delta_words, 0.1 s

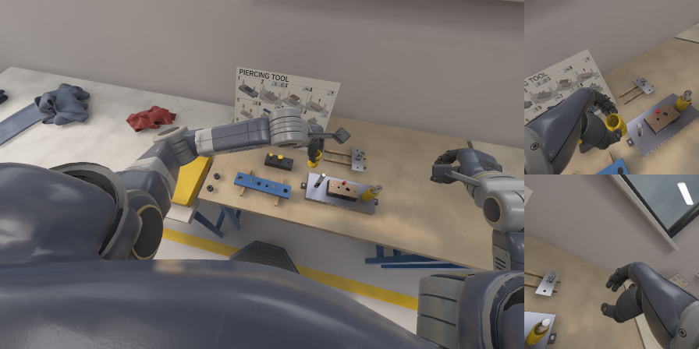R 487 420 234, 18 94 29, 50 -34 79, 30, tips 15 24 125, 24 69 125, 7 70 125, -10 40 66, -22 39 59. L 171 461 319, 31 94 -14, -40 0 -92, 28, tips 14 -23 124, 24 -66 125, 6 -66 126, -10 -43 56, -22 -42 51. Base. Head 14 62. Camera 693, 0 88 47, 100 0 0

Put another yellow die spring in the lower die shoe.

R right 1 open 1t499500500m500500500r500500499l501500500 L right 43 down 6 near 19 tipaway 0 close 15t501487497i499506498m500506498r500500500l500500500 B500500500 E500499
